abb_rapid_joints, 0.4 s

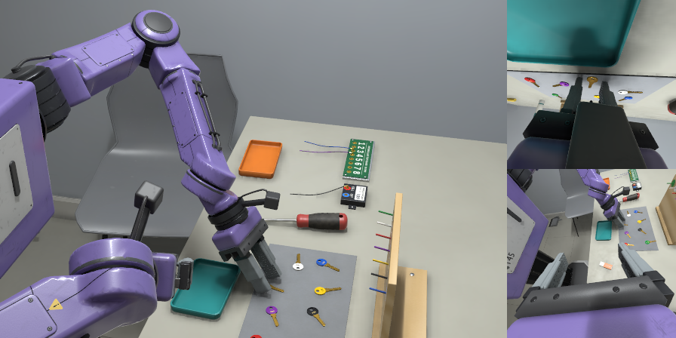R joints 111 67 81 122 129 70 -74, 381 -78 277, -18 81 -56, 98 18 -6, 94. L joints 111 70 43 130 30 53 51, 477 240 21, 53 -13 -83, 24 97 0, 34. Torso joints 704. Camera 654 -720 827, -18 84 -51, 98 21 1
T_ROB_R: MoveAbsJ [110.7,66.9,80.7,122.0,128.6,69.6,-74.4], vmax, fine, tool0;
T_ROB_R: g_MoveTo 94.0;
T_ROB_L: MoveAbsJ [111.4,69.9,43.0,129.8,30.3,53.0,51.3], vmax, fine, tool0;
T_ROB_L: g_MoveTo 33.9;
Set_torso [703.9];

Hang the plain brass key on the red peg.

T_ROB_L: MoveAbsJ [111.4,69.9,43.0,129.8,30.2,53.0,51.3], vmax, fine, tool0;
T_ROB_L: g_MoveTo 0.0;
